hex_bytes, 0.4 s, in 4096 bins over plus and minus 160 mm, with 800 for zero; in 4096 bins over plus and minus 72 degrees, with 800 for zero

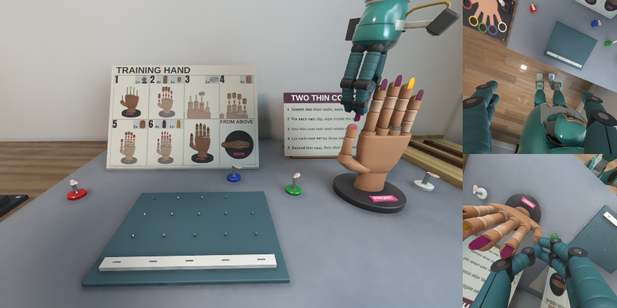R 227 62 359, -1 100 4, -78 2 -63, 0, tips 0 -4 144, 12 5 146, -12 3 146. L -190 -144 101, 0 100 0, 94 0 34, 126, tips 0 75 145, 12 -74 147, -12 -74 147. Base. Head -20 24. Camera 261, 0 41 91, 100 0 0

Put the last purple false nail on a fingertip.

800801804800800800FFF8007CB81B80083481F800826816800800800800800800000800800800800800800800800800800800800800800
